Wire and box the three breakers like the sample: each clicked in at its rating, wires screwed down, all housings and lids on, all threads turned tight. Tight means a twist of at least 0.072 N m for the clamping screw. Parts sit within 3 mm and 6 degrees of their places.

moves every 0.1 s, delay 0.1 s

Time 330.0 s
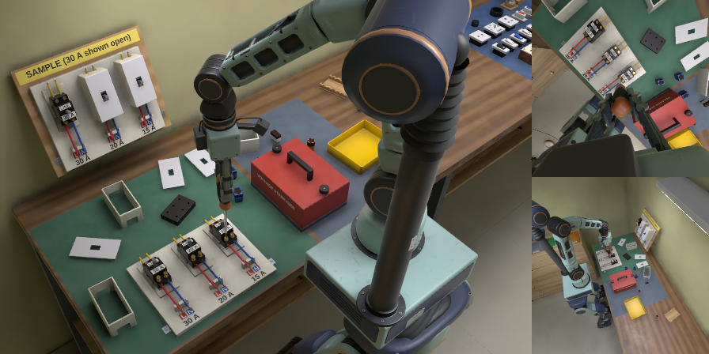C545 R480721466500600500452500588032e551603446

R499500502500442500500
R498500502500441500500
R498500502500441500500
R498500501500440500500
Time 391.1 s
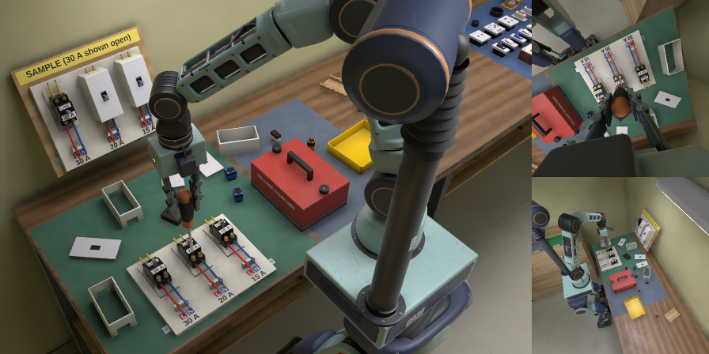C545 R461721453500600500413500451032e537607451

R500502500
R500504500
R500505500500503500500
R500504500500508500500
R501503500500523500500
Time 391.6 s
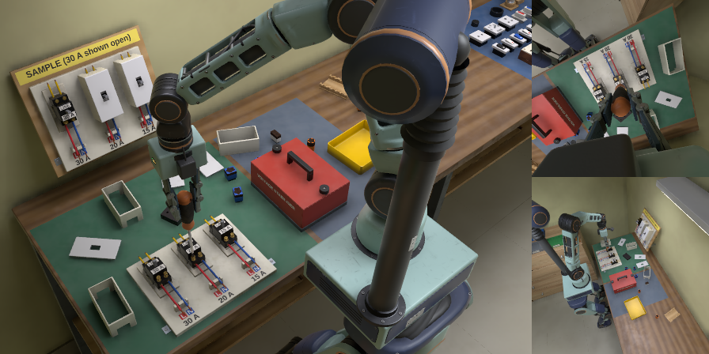C545 R461722453500600500411500454032e536607451

R502503500500540500500
R503503500500552500500
R503503499500557500500
R502503499500559500500
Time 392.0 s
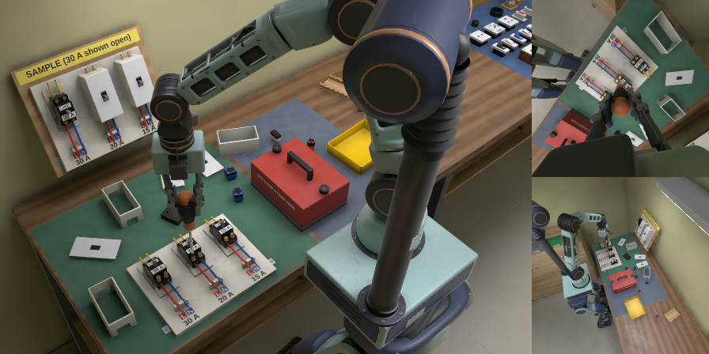C545 R461722453500600500400500503032e537607450

R502503498500559500500
R502503497500559500500
R501503497500559500500
R501503497500560500500
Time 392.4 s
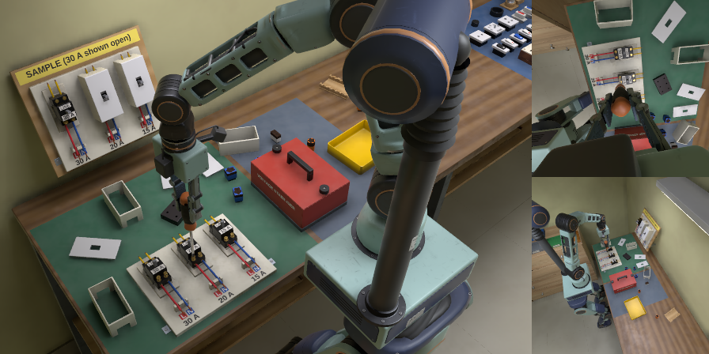C545 R462722452500600500438500579032e537606447

R500503497500560500500
R499503497500560500500
R499503497500560500500
R498503498500560501500
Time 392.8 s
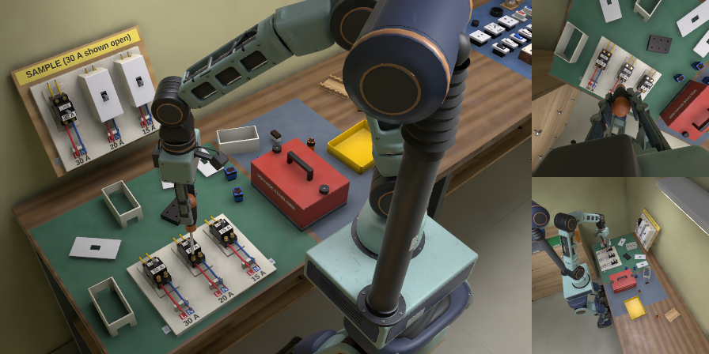C545 R462722451500600500532499595032e536606444

R498503498500560501500
R498503499500559501500
R497503499500560501500
R497503500500560501500
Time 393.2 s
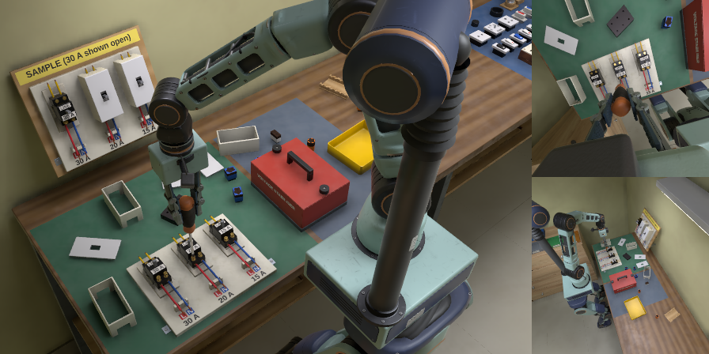C545 R462722450500600500589500545032e536606443

R497503501500560501500
R498503501500559501500
R498503502500559501500
R498503502500559500500
